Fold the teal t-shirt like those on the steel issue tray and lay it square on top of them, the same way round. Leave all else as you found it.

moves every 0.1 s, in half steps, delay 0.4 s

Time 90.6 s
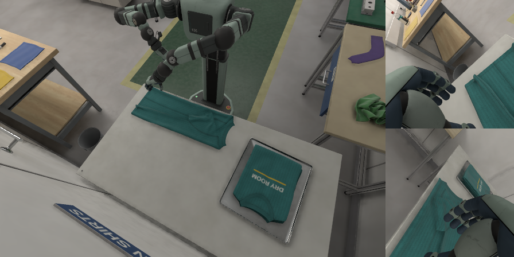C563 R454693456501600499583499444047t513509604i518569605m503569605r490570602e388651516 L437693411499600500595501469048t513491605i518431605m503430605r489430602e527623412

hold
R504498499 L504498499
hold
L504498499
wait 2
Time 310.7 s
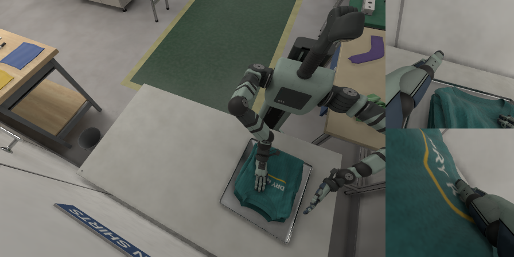C563 R577759299495596473482472405025t547587563i522620582m503629585r485623580e541671360 L614730274410538521522498598023t547413562i522380581m504374589r485378581e721687321

R499460504 L507500515482512485500
R501450504 L507500515484512486500
R501450509 L507502515484512484500
R505462521i500500499 L507502515484512484500
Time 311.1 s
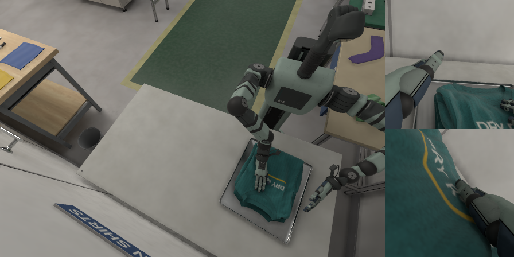C563 R578758299495596473483472405025t547587563i522621581m503629585r485623580e541671360 L616731277417551523530506595023t547413562i522380581m504374589r485378581e722686322

R511476536 L507502515484510484500
R515486548i500499500 L507502515483510483500
R518492553e516492497 L507500515483512483500
R515498554499498502500e515496495 L507502517484512484500
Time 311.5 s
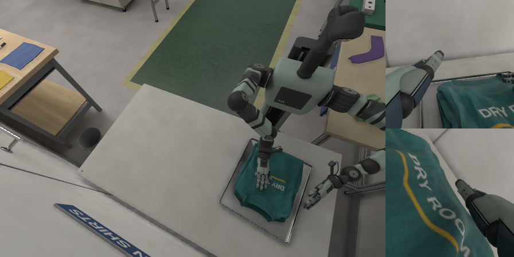C563 R578748300495596473483472406025t547587563i522621581m503629585r485623580e541662364 L619732280427565523541515590023t547413562i522380581m504374589r485378581e724685324

R513504553500496500500 L505502515484512486500
R512508551500496500500 L505502515484512484500
R508518545500496500500 L507502517484512484500
R505532527 L507502517483512483500
